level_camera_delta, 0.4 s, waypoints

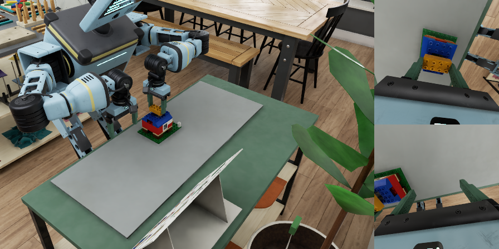R -216 788 1018, -1 100 0, -61 -1 -79, 110. L -98 799 1180, 0 100 1, -80 0 60, 62. Base. Camera 938, 2 60 80, 100 -4 0

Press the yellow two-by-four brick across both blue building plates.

R500500500501501500500 L499502500500500500490 B500500500
